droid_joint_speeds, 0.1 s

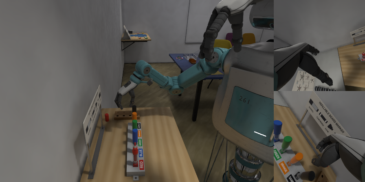R joints 16 42 17 111 37 -91 12, 461 -462 998, 0 0 -100, 98 -21 0, 38, tips 15 21 124, 24 73 125, 7 73 125. L joints 123 7 -60 75 72 -115 61, 472 28 1383, 0 0 -100, -100 0 0, 96, tips 15 12 123, 21 -106 124, 4 -106 125. Torso joints 350. Base. Camera 834 252 1465, -48 -77 -43, -85 53 -1

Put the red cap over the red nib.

[-0.11, -0.03, 0.22, -0.42, -0.34, 0.26, 0.21, 0.61, 0.000, 0.000, 0.000, 0.000, 0.000, 0.000, 0.000, 0.000, 0.000, 0.00, 0.00, 0.00, 0.00, 0.00, 0.00, 0.00, 0.00, 0.000, 0.000, 0.000, 0.000, 0.000, 0.000, 0.000, 0.000, 0.000, 0.000, 0.000, 0.000, 0.00]
